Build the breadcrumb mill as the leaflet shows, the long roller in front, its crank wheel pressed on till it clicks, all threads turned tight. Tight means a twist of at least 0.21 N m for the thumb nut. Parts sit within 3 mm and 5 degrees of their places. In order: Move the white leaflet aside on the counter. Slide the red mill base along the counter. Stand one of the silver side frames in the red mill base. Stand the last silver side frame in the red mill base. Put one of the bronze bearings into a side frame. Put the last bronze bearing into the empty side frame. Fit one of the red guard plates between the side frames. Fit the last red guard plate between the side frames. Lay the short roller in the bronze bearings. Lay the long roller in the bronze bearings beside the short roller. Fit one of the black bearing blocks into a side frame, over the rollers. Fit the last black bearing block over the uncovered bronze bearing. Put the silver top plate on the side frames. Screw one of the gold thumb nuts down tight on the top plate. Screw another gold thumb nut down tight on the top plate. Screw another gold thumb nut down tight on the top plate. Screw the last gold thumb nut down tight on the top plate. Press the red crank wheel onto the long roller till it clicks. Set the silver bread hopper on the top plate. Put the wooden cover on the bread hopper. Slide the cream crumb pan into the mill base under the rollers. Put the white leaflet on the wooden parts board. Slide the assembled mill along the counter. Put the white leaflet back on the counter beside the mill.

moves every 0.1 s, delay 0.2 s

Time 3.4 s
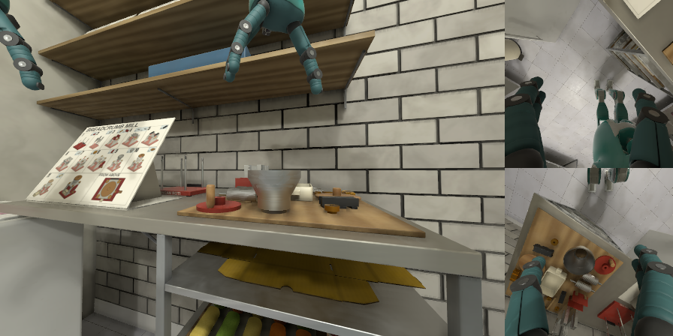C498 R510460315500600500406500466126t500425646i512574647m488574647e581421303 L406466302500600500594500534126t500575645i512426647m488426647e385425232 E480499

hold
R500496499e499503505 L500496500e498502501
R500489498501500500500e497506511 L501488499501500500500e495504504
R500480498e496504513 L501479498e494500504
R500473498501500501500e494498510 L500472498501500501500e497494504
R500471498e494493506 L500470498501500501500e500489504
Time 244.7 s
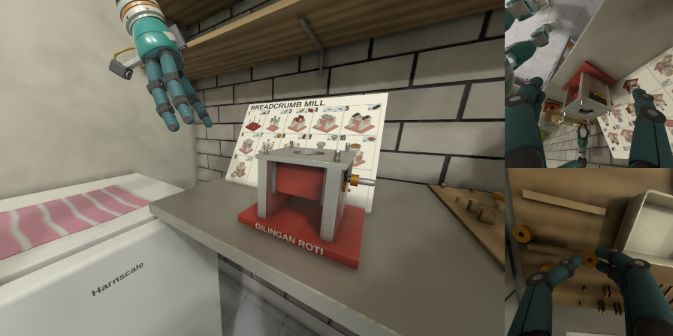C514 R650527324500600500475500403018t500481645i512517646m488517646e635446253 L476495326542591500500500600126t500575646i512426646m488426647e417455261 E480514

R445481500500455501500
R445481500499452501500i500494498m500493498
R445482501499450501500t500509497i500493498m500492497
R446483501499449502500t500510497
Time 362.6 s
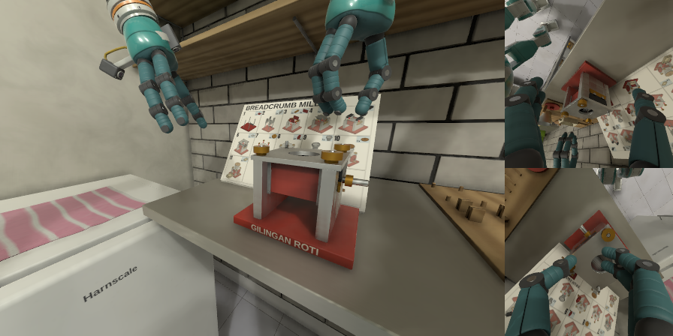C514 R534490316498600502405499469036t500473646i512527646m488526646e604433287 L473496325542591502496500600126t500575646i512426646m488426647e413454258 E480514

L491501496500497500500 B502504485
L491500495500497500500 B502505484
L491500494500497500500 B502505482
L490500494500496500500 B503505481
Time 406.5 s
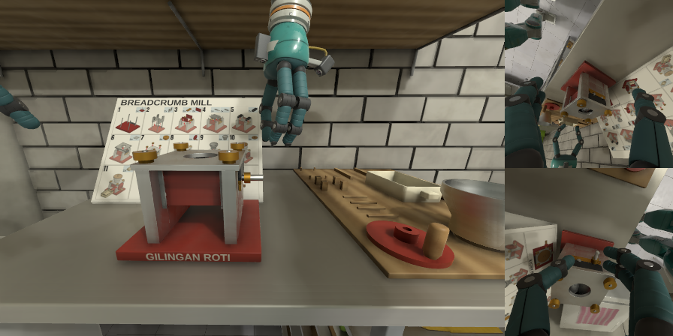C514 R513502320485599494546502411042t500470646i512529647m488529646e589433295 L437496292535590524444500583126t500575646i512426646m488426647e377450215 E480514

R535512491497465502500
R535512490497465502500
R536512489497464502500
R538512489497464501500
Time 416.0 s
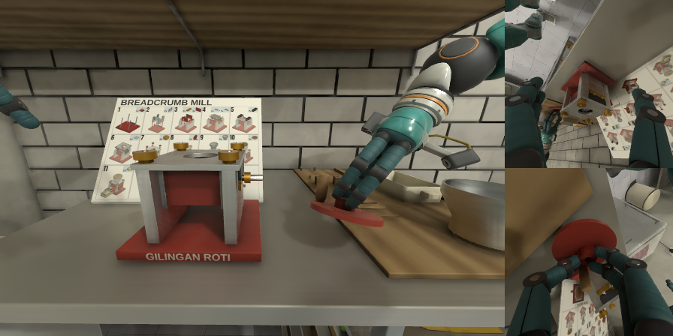C514 R534523312434574491449446433014t500480644i512515647m488507645e626450273 L437496292535591524444500583126t500575646i512426646m488426647e377450215 E480514

R491497501480524507500
R492497501479524507500e500500498
R492498501478523507500e499500499
R491497501478522508500e499500500
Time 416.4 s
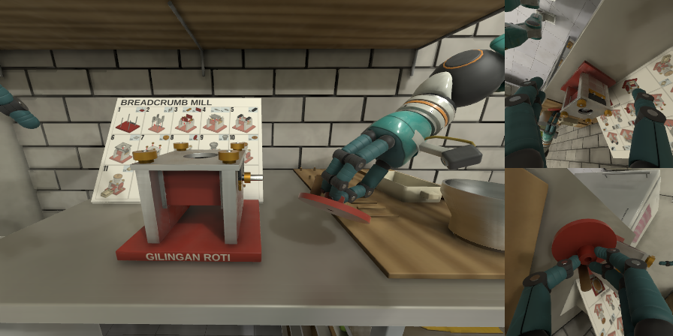C514 R531522312425566495438428468014t500480644i512515647m488507645e626451273 L437496292535591524444500583126t500575646i512426646m488426647e377450214 E480514

R490500500477520508500
R490496501477520508500
R490497501475519508500
R490497501475518509500
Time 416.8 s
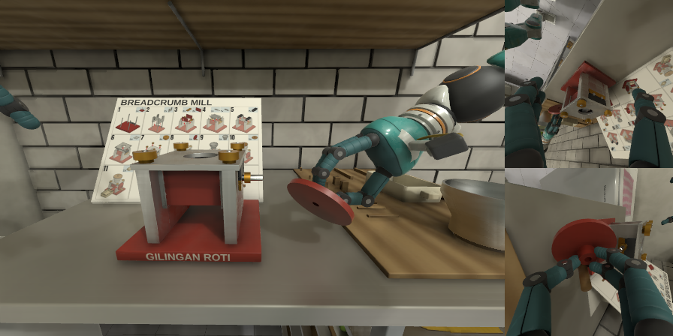C514 R527521313417555499445418514014t500480644i512515647m488507645e626451274 L437495292535591524443500583126t500575646i512426646m488426647e377450214 E480514

R490498502475517510500t500527487i500468482
R490497501474516510500
R489497502473516510500
R488496502473515510500
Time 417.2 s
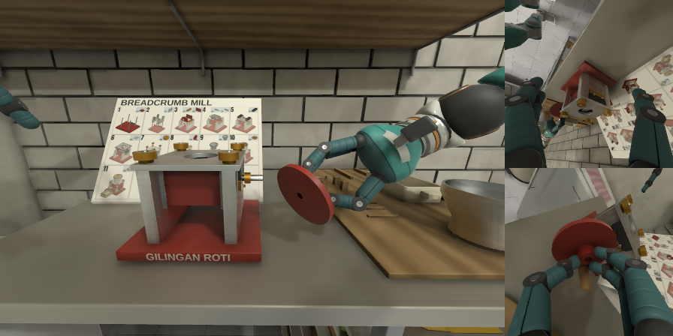C514 R522520314409542503469427561014t500480644i512515647m488507645e625454276 L437496292535591524443500583126t500575646i512426646m488426647e377450214 E480514

R488497502474513510500
R488497502475511510500
R489497502477510509500
R490497501481508508500
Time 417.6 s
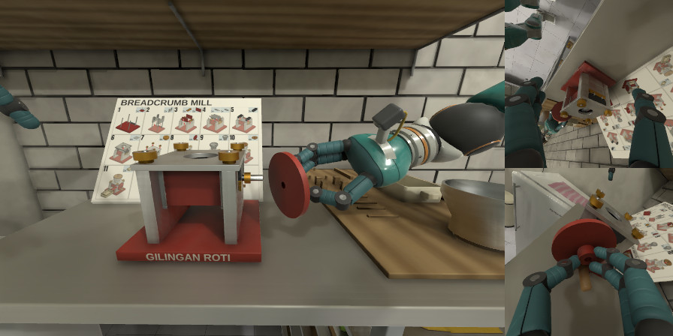C514 R517518315405530507492454588014t500480644i512515647m488507645e624458279 L437496292535591524443500583126t500575646i512426646m488426647e377450214 E480514

R490498500486505506500
R490499500490503504500
R494499500494502502500
R498499500498501501500
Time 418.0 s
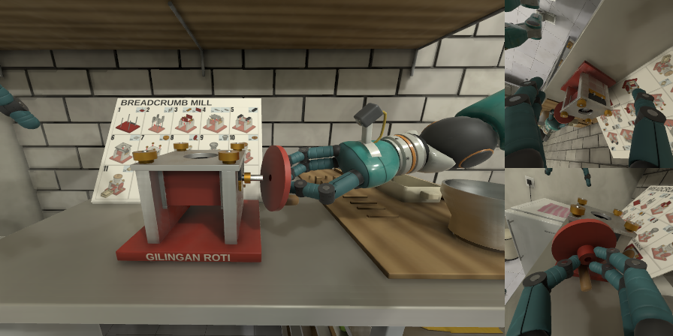C514 R513518315403524508501471596014t500480644i512515647m488507645e622461281 L437496292535591524444500583126t500575646i512426646m488426647e377450215 E480514

hold
R500500500
hold
hold
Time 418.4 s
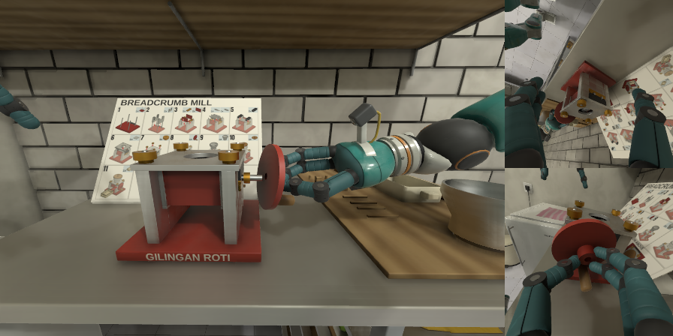C514 R512518315403523509502473596014t500480644i512515647m488507645e622461282 L437496292535591524444500583126t500575646i512426646m488426647e377450215 E480514

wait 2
Re503503498
Rt500527488i500467481e504507497
Re505509496
R500499500
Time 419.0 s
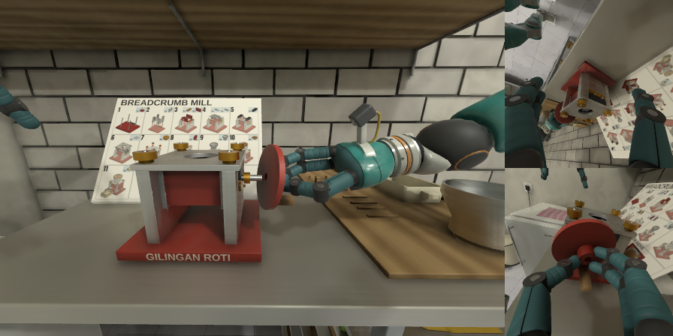C514 R512518315403523508502473596014t500480644i512515647m488507645e623462281 L437496292535591524443500583126t500575646i512426646m488426647e377450215 E480514

Re503509497
R499499500500501500500
R500499500500504498500e507505493
R501499500500507496500
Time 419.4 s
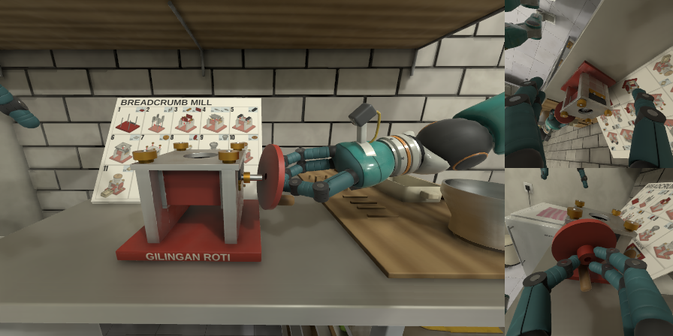C514 R512518315403523509502472596014t500480644i512514647m488507645e625465280 L437496292535591524443500583126t500575646i512426646m488426647e377450214 E480514

R501500500499508495500
R501499500499509496500
R501499501500509496500
R501500500500508495500
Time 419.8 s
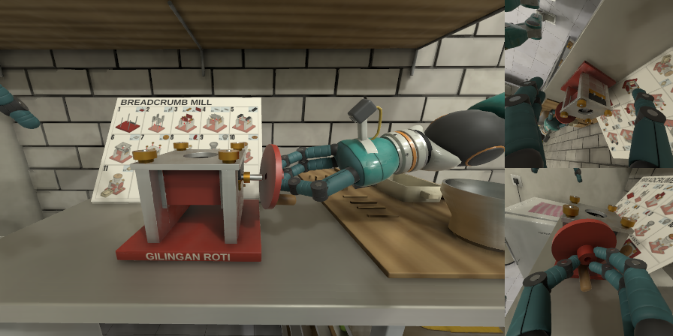C514 R513517315406529518510473596014t500480644i512514647m488507645e627466276 L437495292535591524443500583126t500575646i512426646m488426647e377450215 E480514

R499500498499507495500
R501499499499506496500
R502498502500505498500
R501498502
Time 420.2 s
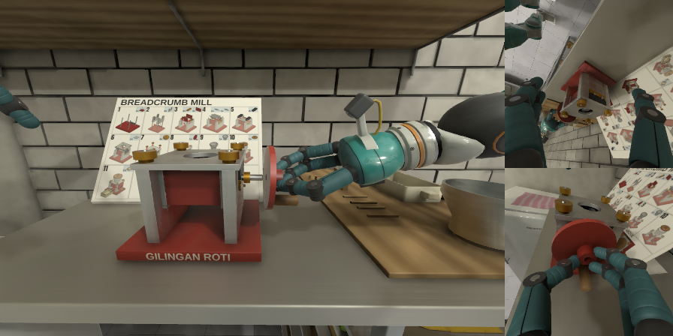C514 R513518315412537529520473594014t500480644i512514647m488507645e631475272 L437495292535591524444500583126t500575646i512426646m488426647e377450215 E480514

hold
R500499500
hold
hold
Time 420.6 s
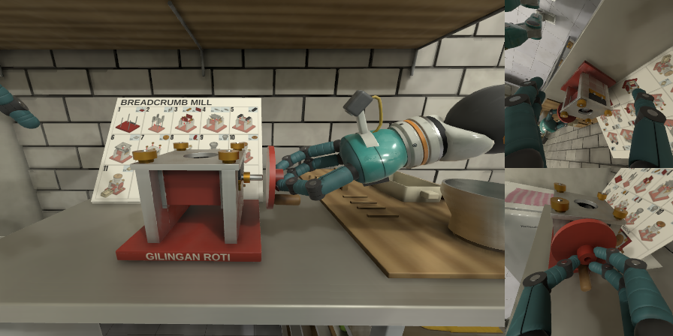C514 R514518316413537531522473594014t500480644i512514647m488507645e632477271 L437495292535591524443500583126t500575646i512426646m488426647e377450215 E480514

hold
R499499500500499500500
R498499500499498499500
R498499500
hold
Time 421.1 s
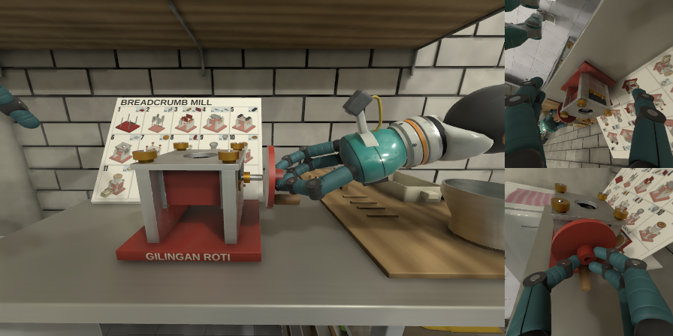C514 R513518315412538529520473594014t500480644i512514647m488507645e631475272 L437495292535591524443500583126t500575646i512426646m488426647e377450215 E480514

R498500500
R497500500
R496500500
R496500500
